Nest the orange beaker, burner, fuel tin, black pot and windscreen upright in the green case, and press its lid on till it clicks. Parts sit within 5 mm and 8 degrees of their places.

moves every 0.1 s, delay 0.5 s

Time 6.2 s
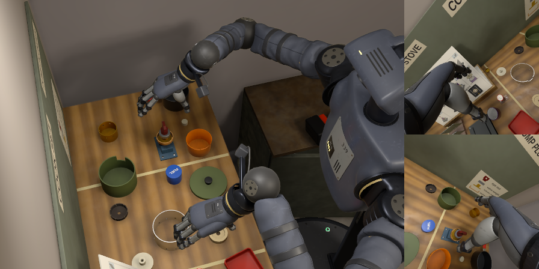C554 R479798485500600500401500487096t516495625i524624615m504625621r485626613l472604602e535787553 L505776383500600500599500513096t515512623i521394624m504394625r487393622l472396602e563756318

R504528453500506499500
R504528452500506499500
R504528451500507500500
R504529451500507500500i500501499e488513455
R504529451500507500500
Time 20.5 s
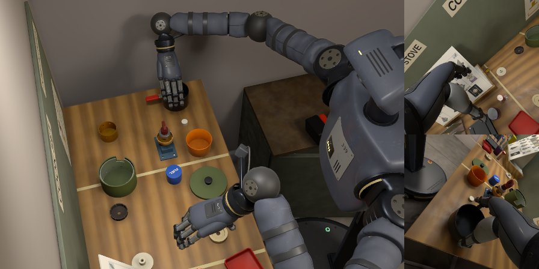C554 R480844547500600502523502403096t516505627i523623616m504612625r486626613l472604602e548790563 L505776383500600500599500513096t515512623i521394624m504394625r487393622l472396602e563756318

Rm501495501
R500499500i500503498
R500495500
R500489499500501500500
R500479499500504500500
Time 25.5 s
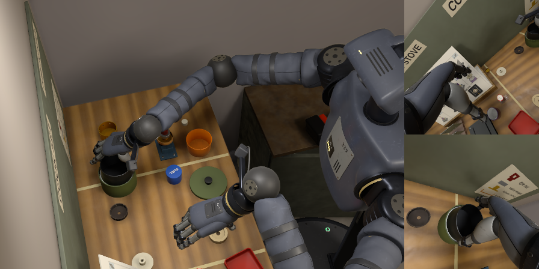C554 R442833462503600506402502519095t517506627i523624615m504609626r486626613l472604602e517792518 L505776383500600500599500513096t515512623i521394624m504394625r487393622l472396602e563756318

hold
hold
hold
Rt500494499i500502498m500507498
hold
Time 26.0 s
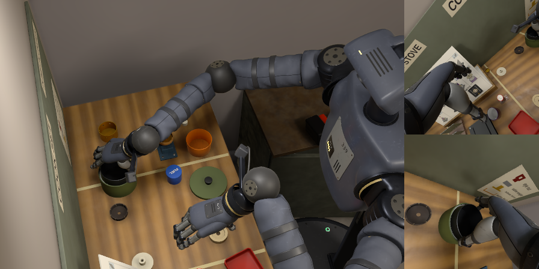C554 R442837462505599514402502519095t517506627i523624615m504609626r486626613l472604602e516792513 L505776383500600500599500513096t515512623i521394624m504394625r487393622l472396602e563756318

Rt500494499m500507498
R500500500t499494499i500503498m500507498
Rt499495499i500503499m500507498
Rt499495499
Rt499496499i500501499m501505498
Rt499496499i501500500
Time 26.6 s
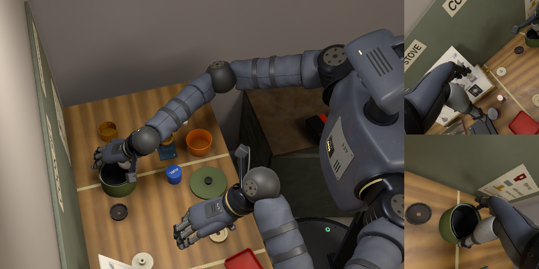C554 R442838462505599514402502519096t517504627i523624615m504612625r486626613l472604602e516793513 L505776383500600500599500513096t515512623i521394624m504394625r487393622l472396602e563756318

Ri500499501
Rt500497499i500499501m500501500
Rt500497499
Rt500497499i500501500
Rt499497499
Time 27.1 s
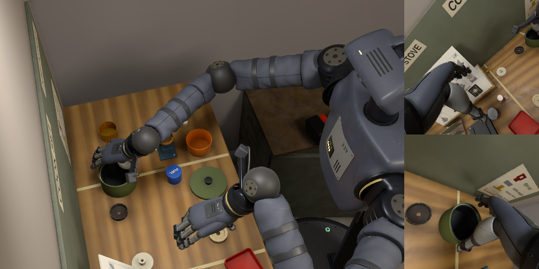C554 R442838462505599514402502519096t516496625i523625614m503622622r486626613l472604602e516792513 L505776383500600500599500513096t515512623i521394624m504394625r487393622l472396602e563756318

Ri498498501m500492502r500498501
Ri496492505m499462503r500480506l501492504
Rt500498500i493486507m501429481r502434498l503463506
Ri494486507m502431455r504419467l507439486
Rm502460456r504441448l506446460
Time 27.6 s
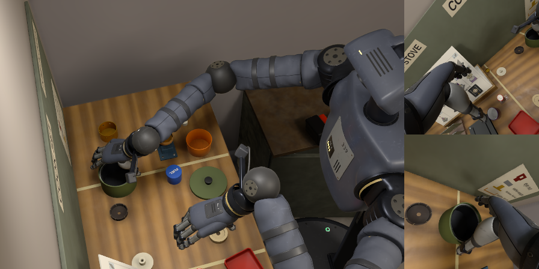C554 R442838462505599514402502519096t516491624i524625614m504625621r486626613l472604602e516793513 L505776383500600500599500513096t515512623i521394624m504394625r487393622l472396602e563756318

Ri498495502m501489475r503478456l505473455
Rm501498493l501496473
Rm500499494r500500495l500500491
Rr500500498
R500499500t500503501i500497501l500500496
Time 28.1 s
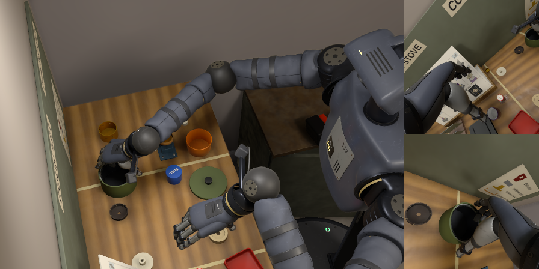C554 R442838462505599514402502519088t515488623i518614621m505567615r486580618l474580609e516793513 L505776383500600500599500513096t515512623i521394624m504394625r487393622l472396602e563756318

R500495500l500500498
R501490500l500500498
R504481502l500500499
R510473504500501500500
R522468507499501500500e501488520
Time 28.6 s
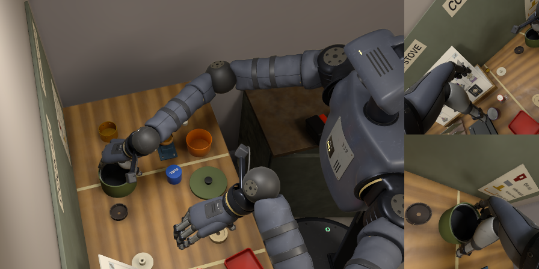C554 R442838462505599514402502519072t515488623i515606624m506543575r490540567l479538563e516793513 L505776383500600500599500513096t515512623i521394624m504394625r487393622l472396602e563756318

R535468511498501500500
R544472516498502501500
R548477518497502501500
R551484519497502500500
R552488520498502500500e517500535
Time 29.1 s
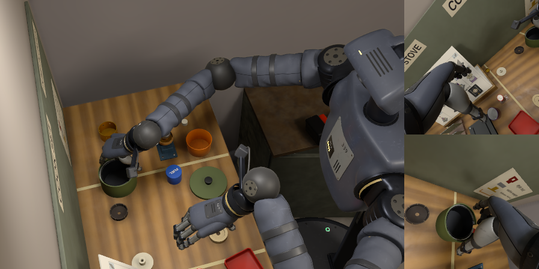C554 R443832462505599514402502520068t515491624i515603625m506543574r490540566l478538560e516790515 L505776383500600500599500513096t515512623i521394624m504394625r487393622l472396602e563756318

R552491522498502500500e518493536
R552495524497502500500e520482538
R551501527497502500500e525482541
R548507529497502500500e530491539
R540515528498502499500e531500533
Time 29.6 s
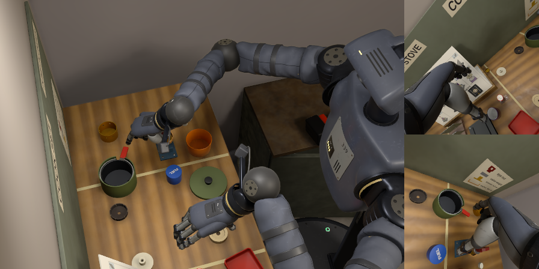C554 R463817469502599510402500522068t515491624i515603625m506543574r490540566l478539560e521789532 L505776383500600500599500513096t515512623i521394624m504394625r487393622l472396602e563756318

R531522526498502499500
R518531523498502500500
R507537519498501500500
R500537513499501500500
R497533508499501500500
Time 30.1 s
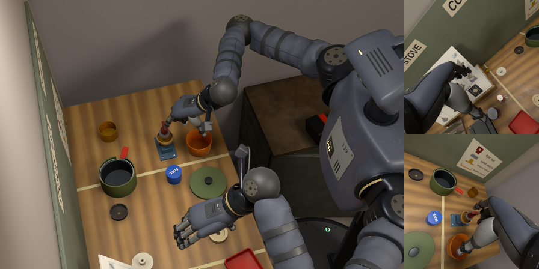C554 R493815483500600505403499526068t515491624i515603625m506543574r490540566l478539560e533783553 L505776383500600500599500513096t515512623i521394624m504394625r487393622l472396602e563756318

R497524503
R499515501
R500506500
hold
hold
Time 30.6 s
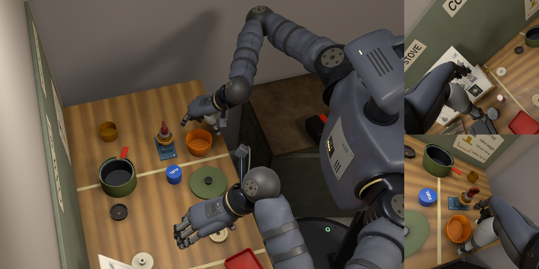C554 R501831494501600501404500529068t515491624i515603625m506543574r490540566l478539560e548786564 L505776383500600500599500513096t515512623i521394624m504394625r487393622l472396602e563756318

R500503500499500501500
R500507500
R501511500
R501513500
R500511500
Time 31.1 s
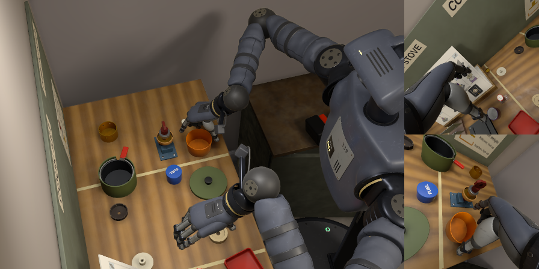C554 R500839495500600501404500529068t515491624i515603625m506543574r490540566l478539560e550788565 L505776383500600500599500513096t515512623i521394624m504394625r487393622l472396602e563756318

R500507500
R500503500
hold
hold
Rt500510501i500489501
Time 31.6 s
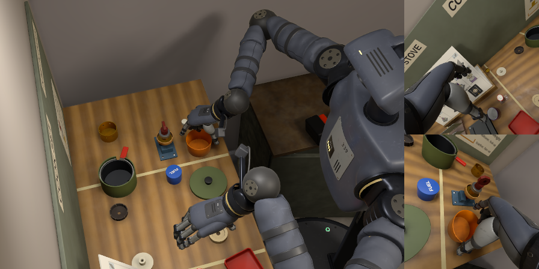C554 R501843495500600500404500529068t515491624i515603625m506543574r490540566l478539560e551790565 L505776383500600500599500513096t515512623i521394624m504394625r487393622l472396602e563756318

Rt500513501i500486501
Rt500512500i500487500
Rt500503500i500495500
Rt500501501i500498501m500500499
Rt500506501i500494501m500500497r500500498l501501498
Rt500510501i500491501r500500497
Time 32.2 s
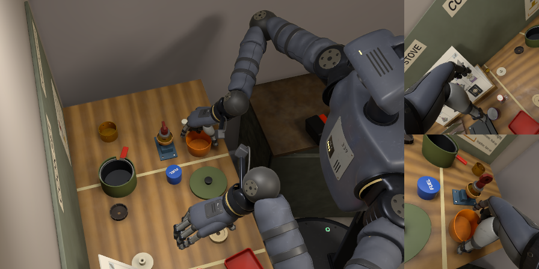C554 R500845495500600500404500529059t515496625i515596626m506543574r490540566l478539560e551791565 L505776383500600500599500513096t515512623i521394624m504394625r487393622l472396602e563756318

Rm500500497r500500497l501501497
R500498500t500510501i500489501m500500497r500500497
R500494500m500500497r500500497l500500498
R500486500m500500497r500500497l500500498
R500477500i501490500m500500497r500500497l500500498
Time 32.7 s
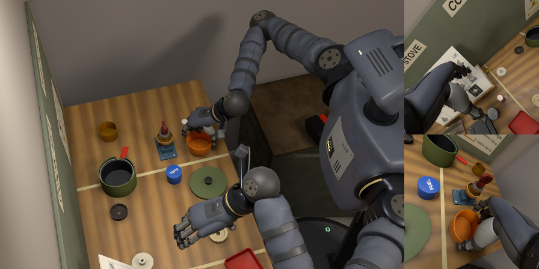C554 R500845495500600500404500529053t515500625i515591626m506543572r490540565l479539559e551791565 L505776383500600500599500513096t515512623i521394624m504394625r487393622l472396602e563756318

R499467499
R497457498t501511500m500500497r500501497l500501498
R494451496
R490449495
R484451492t500511501m500501498r499501499l500501498
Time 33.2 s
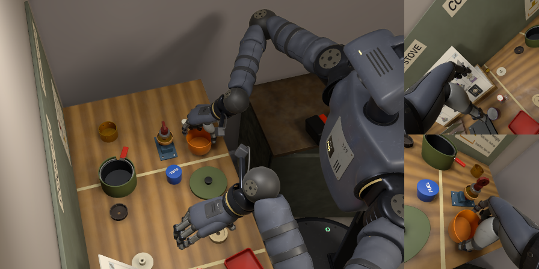C554 R500841495500600500404500529052t515500625i515591626m506543568r490540560l479540555e551790565 L505776383500600500599500513096t515512623i521394624m504394625r487393622l472396602e563756318

R477456488e473486481
R470466483e470489476
R463476480m500501499r500502499e470494472
R458489478e472498470
R455500477e475501470
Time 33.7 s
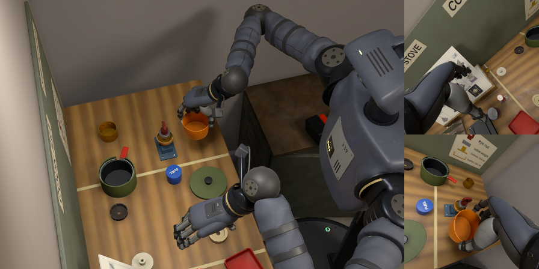C554 R498820494499600500404500529052t515500624i515591626m506543565r490541557l479541553e546784564 L505776383500600500599500513096t515512623i521394624m504394625r487393622l472396602e563756318

R454510476e477503469
R455517476e480506469
R456522477e482508468
R457525478e484508468
R459528479e486507469
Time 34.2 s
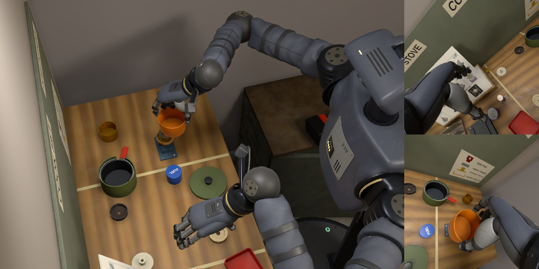C554 R479804483500600500404500529053t515500625i515591626m506545562r490543556l478542551e531779551 L505776383500600500599500513096t515512623i521394624m504394625r487393622l472396602e563756318

R462529480500500501500
R467528483
R473524486
R481519490
R488513494
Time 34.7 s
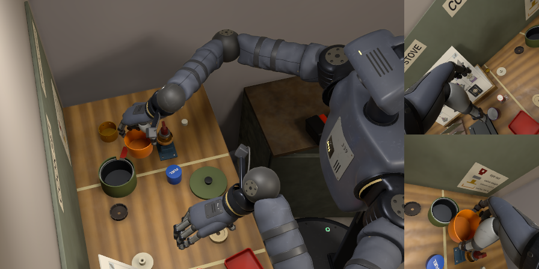C554 R457812472501600500404501529053t515500625i515591626m506545562r490543556l478542551e520782534 L505776383500600500599500513096t515512623i521394624m504394625r487393622l472396602e563756318

R494507498
hold
hold
hold
R499502500
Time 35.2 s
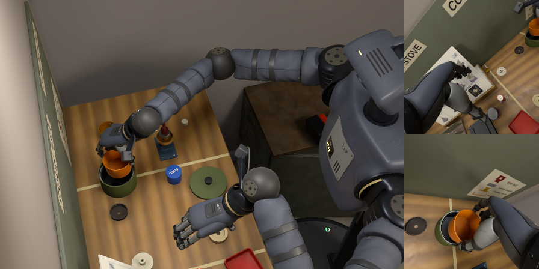C554 R441826463501600500404501529053t515500625i515591626m506545562r490543556l478542551e516785519 L505776383500600500599500513096t515512623i521394624m504394625r487393622l472396602e563756318

R498504500501500501500
R499506501
R500506501
R500508500
R500510500
R500513500
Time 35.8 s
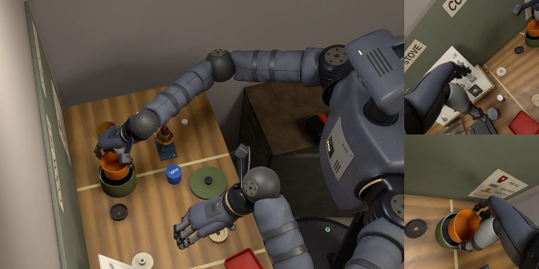C554 R439827463500600500404500529053t515500625i515591626m506545562r490543556l478542551e515786518 L505776383500600500599500513096t515512623i521394624m504394625r487393622l472396602e563756318

R500514500
R500514500
R501512500
R501509500
R500506500
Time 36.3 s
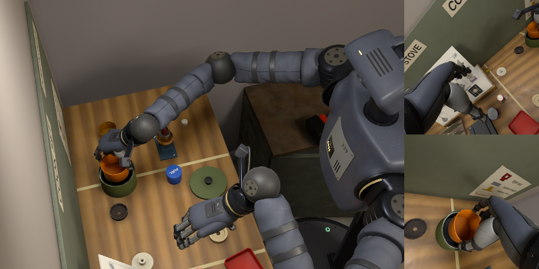C554 R439831463499600501404499529053t515500625i515591626m506545562r490543556l478542551e516788517 L505776383500600500599500513096t515512623i521394624m504394625r487393622l472396602e563756318

hold
hold
hold
R500500500t501505501i500495501
Rt499500500i500499500
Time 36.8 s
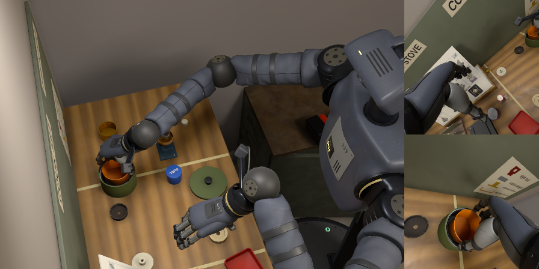C554 R439838463499600501404499529053t515500625i515591626m506545562r490543556l478542551e517791517 L505776383500600500599500513096t515512623i521394624m504394625r487393622l472396602e563756318

Rt500499500i500501500
Rt500497500i500503500
Rt500496500i500504500
hold
Rt500496500
hold
R501498500
R500494500t500501500i500502500m500499505r500499502l500499501
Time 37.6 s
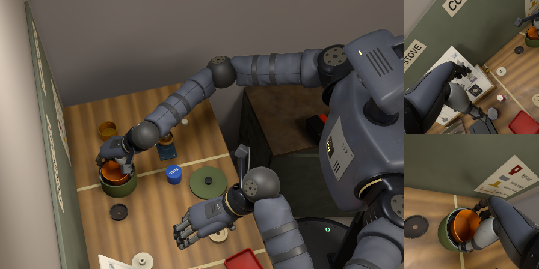C554 R439839463499600501404499529056t515499625i515593626m506545562r490543556l478542551e517792517 L505776383500600500599500513096t515512623i521394624m504394625r487393622l472396602e563756318

R499490502i500503500m500499506r500498506l501498505
R499489505m500500506r500499504l500499504
R497491513m500500506r500499503l500499503e500492509
R495494522m500500505r500498504l500500502
R492498533m500499504
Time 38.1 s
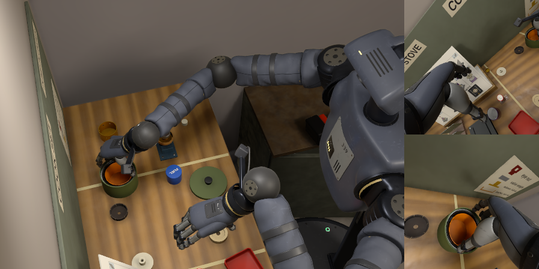C554 R439838463499600501404499529062t515494625i515596626m506545562r490543556l478542551e517792517 L505776383500600500599500513096t515512623i521394624m504394625r487393622l472396602e563756318

R490503541l501500502
R488507546m500500502r500500502
R488509547500500499500m500500501l500500502
R488510547r500501501l500500502e508498519
R489511544r500501501
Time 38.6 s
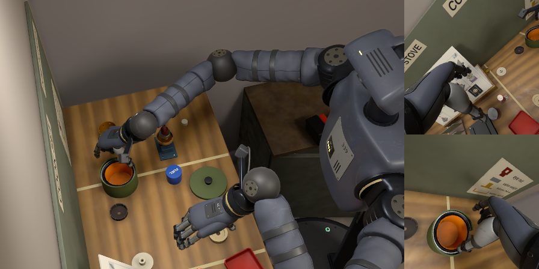C554 R438834468499600501404499529061t515495625i515599626m506544572r490540562l478540556e517789520 L505776383500600500599500513096t515512623i521394624m504394625r487393622l472396602e563756318

R490510539
R492509532
R494507523
R496505514
R498502507
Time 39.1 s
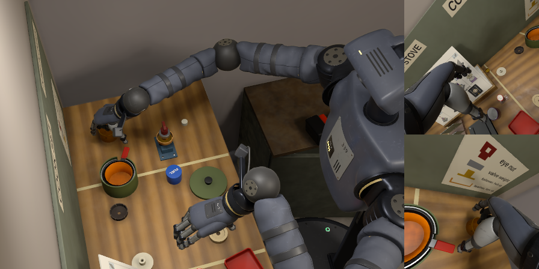C554 R431837491500600501404500529061t515495625i515599626m506544574r490540565l478540558e521789531 L505776383500600500599500513096t515512623i521394624m504394625r487393622l472396602e563756318

hold
R500500501499500500500
hold
R500499500500500500500
hold
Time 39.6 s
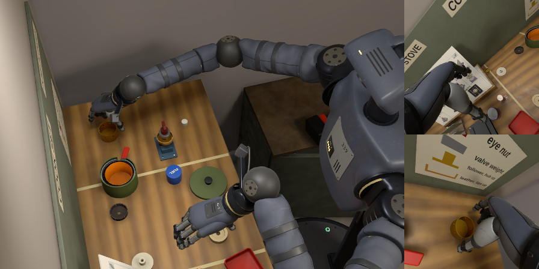C554 R427842507500600501404500529061t515495625i515599626m506544574r490540566l478540559e523790536 L505776383500600500599500513096t515512623i521394624m504394625r487393622l472396602e563756318

R500500499t500502500i500496500
R501504499t500503500
R501507500i500496500
R500510500t500502500i500498500
R500512500t500502500
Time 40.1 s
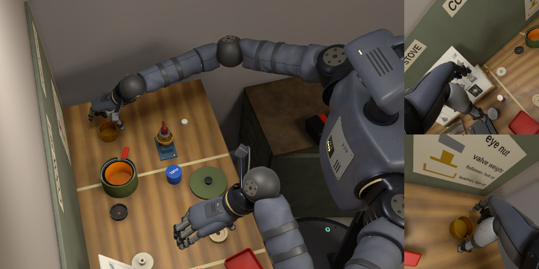C554 R427842507500600500404500529061t515495625i515599626m506544574r490540566l478540559e523790536 L505776383500600500599500513096t515512623i521394624m504394625r487393622l472396602e563756318

R500511500t500499500
R500507500t500504500i500495500m500500499r500500499l501500499
R500503500500500501500t500498500i500501500m500499500r499500500l500499500
Rt500503500i500497500m500500499r500500499
Rt500500499i500502499m500500501r500500501
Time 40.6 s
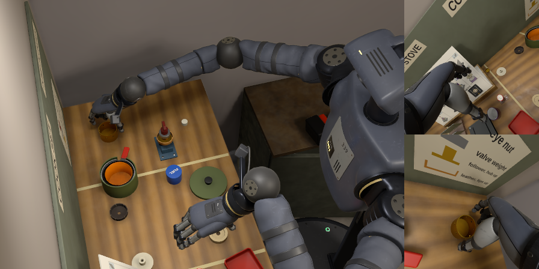C554 R427844507500600500404500529055t515499625i515594626m506544574r490540566l478540559e524791535 L505776383500600500599500513096t515512623i521394624m504394625r487393622l472396602e563756318

Rt500501500i500498500m500501500r501500500
Ri500498500m500500501
Rt500508500i500489500
Rt500510500i500489500r499500500
Ri500489500
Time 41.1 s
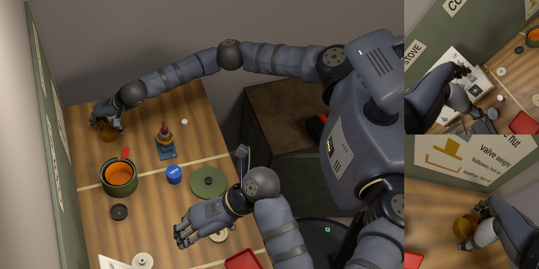C554 R427848507500600500404499529051t515501625i515591626m506543574r490540566l478539559e524792535 L505776383500600500599500513096t515512623i521394624m504394625r487393622l472396602e563756318

Rt500509500i500495500
Rt500498500i500499500
Rt500502500i500496500m500500499r500500499
Rt501506499i501490499m500500497r500500497l501501498
R500499500t501511499i501489498l501501497
R500496500m500500497r500500497
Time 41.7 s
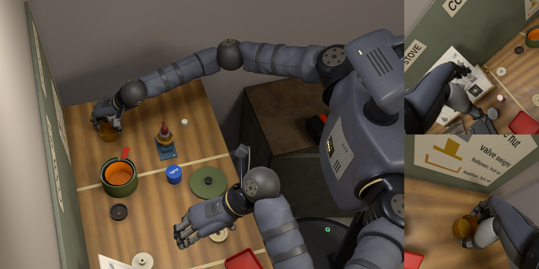C554 R427848507500600500404499529037t515509625i515579626m506543575r490540566l478539559e524792535 L505776383500600500599500513096t515512623i521394624m504394625r487393622l472396602e563756318

R500490500t500514499i501489498m500500497r500500497l501501498
R501483498m500500497l501501498
R502477495t500513499i501488499m500500497r500500497l500500498
R505473486m500500497l500500498e495487501
R508471475m500500497r500501497l500500498
R510472463
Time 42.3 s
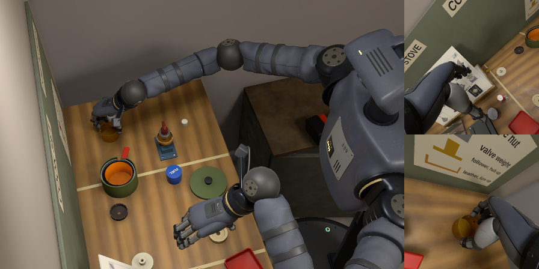C554 R427847507500600500404499529037t515509624i515577625m506543572r490540563l479540557e524792535 L505776383500600500599500513096t515512623i521394624m504394625r487393622l472396602e563756318

R512476456500500499500m500500497r500501498l500501498
R514482452
R514486451
R514492452t501512499m500501498r500501499l500501499e490496478
R513498454
